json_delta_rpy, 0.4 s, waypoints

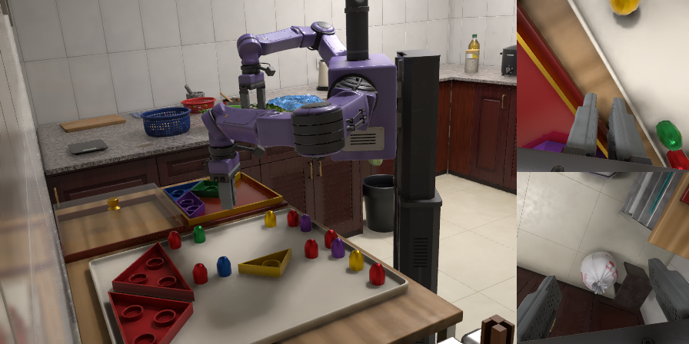R 400 -245 200, 0 0 -100, 36 93 0, 94. L 384 298 65, 0 -1 -100, 9 100 -1, 16. Base. Camera 94 1388 502, 18 -93 -31, -98 -16 -8

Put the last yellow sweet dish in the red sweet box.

{"right": {"position": {"x": -0.1, "y": -0.3, "z": -0.1}, "rotation": {"roll": -0.1, "pitch": 0.0, "yaw": 0.0}}, "left": {"position": {"x": -77.1, "y": 152.2, "z": -1.1}, "rotation": {"roll": 0.5, "pitch": 0.0, "yaw": -2.2}}, "base": {"forward": -0.1, "left": 0.0, "turn_left": 0.0}}
